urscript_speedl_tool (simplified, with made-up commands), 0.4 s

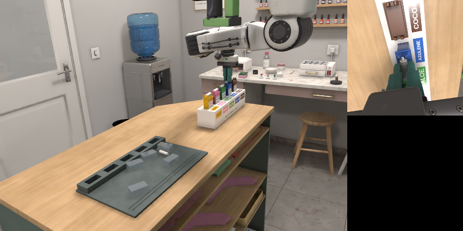R 256 364 1465, 0 100 0, 85 0 -53, 10. Base. Camera 531, -2 35 94, 100 6 0

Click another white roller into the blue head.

speedl(in_tool([0.000, 0.000, 0.058, 0.00, 0.00, 0.00]), a=5)
rq_move(254)
set_base([0.000, 0.000, 0.000])
